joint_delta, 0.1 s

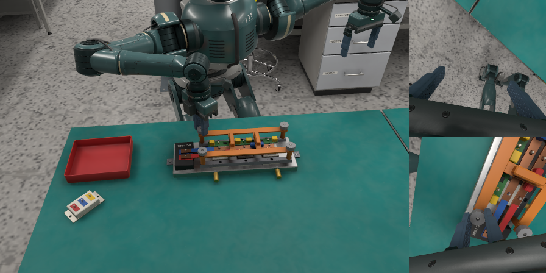R joints 119 58 -109 118 -74 88 -46, 390 -238 92, 0 1 -100, 97 24 0, 23. L joints 146 69 -120 111 116 -105 45, 360 340 197, 0 -1 -100, 8 -100 1, 110. Torso joints 245. Base. Camera 1143 -520 780, -69 27 -67, 40 92 -4

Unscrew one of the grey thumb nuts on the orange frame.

R479505530500497518188495 L501501500501500500501500
